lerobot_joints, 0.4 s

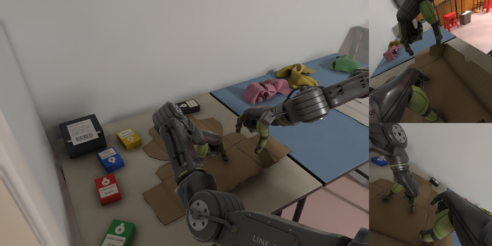R joints 84 20 -88 108 38 -86 95, 510 16 99, 17 13 -98, 98 -6 17, 49, tips 15 3 124, 15 90 125, 6 44 74, -10 41 66, -21 39 59. L joints 62 13 -35 48 77 -98 -63, 551 107 13, -22 -2 -98, -2 100 -1, 71, tips 13 14 122, 14 -99 126, 7 -45 63, -10 -43 56, -22 -41 51. Torso joints 284. Base. Camera 70 495 616, 69 -42 -59, -54 -84 -3
{"right_j1.pos": 84.4, "right_j2.pos": 20.0, "right_j3.pos": -88.0, "right_j4.pos": 108.4, "right_j5.pos": 38.2, "right_j6.pos": -86.2, "right_j7.pos": 94.9, "right_grip.pos": 51, "right_thumb_x.pos": 15.0, "right_thumb_y.pos": 3.2, "right_thumb_z.pos": 124.3, "right_index_x.pos": 15.0, "right_index_y.pos": 90.2, "right_index_z.pos": 125.4, "right_middle_x.pos": 6.1, "right_middle_y.pos": 43.6, "right_middle_z.pos": 74.2, "right_ring_x.pos": -9.8, "right_ring_y.pos": 40.6, "right_ring_z.pos": 65.8, "right_little_x.pos": -21.5, "right_little_y.pos": 39.4, "right_little_z.pos": 59.4, "left_j1.pos": 62.0, "left_j2.pos": 13.1, "left_j3.pos": -34.8, "left_j4.pos": 47.8, "left_j5.pos": 77.2, "left_j6.pos": -98.0, "left_j7.pos": -62.8, "left_grip.pos": 73, "left_thumb_x.pos": 13.4, "left_thumb_y.pos": 13.8, "left_thumb_z.pos": 122.3, "left_index_x.pos": 13.7, "left_index_y.pos": -98.5, "left_index_z.pos": 125.6, "left_middle_x.pos": 6.6, "left_middle_y.pos": -44.8, "left_middle_z.pos": 63.1, "left_ring_x.pos": -10.0, "left_ring_y.pos": -42.7, "left_ring_z.pos": 56.3, "left_little_x.pos": -21.5, "left_little_y.pos": -41.4, "left_little_z.pos": 51.3, "t1.pos": 284.0, "forward.pos": 0.0, "left.pos": 0.0, "turn_left.pos": 0.0}

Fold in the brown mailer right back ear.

{"right_j1.pos": 84.3, "right_j2.pos": 25.2, "right_j3.pos": -88.1, "right_j4.pos": 108.2, "right_j5.pos": 39.9, "right_j6.pos": -74.9, "right_j7.pos": 83.1, "right_grip.pos": 49, "right_thumb_x.pos": 15.0, "right_thumb_y.pos": 4.2, "right_thumb_z.pos": 123.3, "right_index_x.pos": 15.0, "right_index_y.pos": 87.2, "right_index_z.pos": 121.4, "right_middle_x.pos": 6.1, "right_middle_y.pos": 43.6, "right_middle_z.pos": 74.0, "right_ring_x.pos": -9.8, "right_ring_y.pos": 40.6, "right_ring_z.pos": 65.9, "right_little_x.pos": -21.3, "right_little_y.pos": 39.4, "right_little_z.pos": 59.5, "left_j1.pos": 57.1, "left_j2.pos": 15.9, "left_j3.pos": -34.9, "left_j4.pos": 57.1, "left_j5.pos": 75.0, "left_j6.pos": -94.3, "left_j7.pos": -62.0, "left_grip.pos": 58, "left_thumb_x.pos": 15.3, "left_thumb_y.pos": -1.8, "left_thumb_z.pos": 126.5, "left_index_x.pos": 15.6, "left_index_y.pos": -91.5, "left_index_z.pos": 127.2, "left_middle_x.pos": 6.6, "left_middle_y.pos": -44.9, "left_middle_z.pos": 63.0, "left_ring_x.pos": -10.1, "left_ring_y.pos": -42.8, "left_ring_z.pos": 56.1, "left_little_x.pos": -21.8, "left_little_y.pos": -42.1, "left_little_z.pos": 51.8, "t1.pos": 283.6, "forward.pos": 0.3, "left.pos": -0.1, "turn_left.pos": 0.0}
